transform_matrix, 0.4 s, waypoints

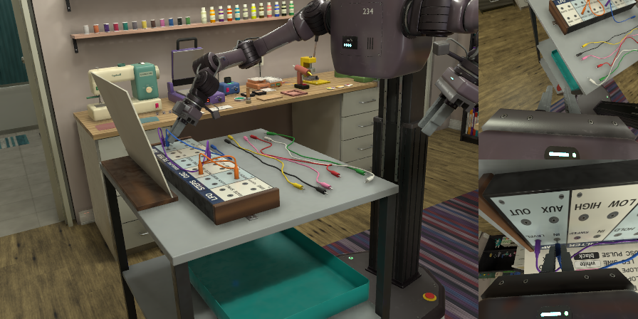R 663 -313 80, 66 -12 -75, 17 99 -1, 10. L 448 431 207, 32 -45 -83, -69 -71 12, 22. Base. Camera 1323 942 491, -56 -76 -33, -79 61 -6
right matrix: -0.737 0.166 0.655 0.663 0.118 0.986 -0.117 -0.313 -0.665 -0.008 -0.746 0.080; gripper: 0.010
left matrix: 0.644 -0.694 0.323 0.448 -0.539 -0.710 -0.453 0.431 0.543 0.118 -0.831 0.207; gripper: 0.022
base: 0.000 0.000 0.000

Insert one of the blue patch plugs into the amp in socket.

right matrix: -0.737 0.166 0.656 0.662 0.118 0.986 -0.117 -0.314 -0.666 -0.009 -0.746 0.070; gripper: 0.000
left matrix: 0.644 -0.694 0.323 0.448 -0.539 -0.710 -0.453 0.431 0.544 0.118 -0.831 0.207
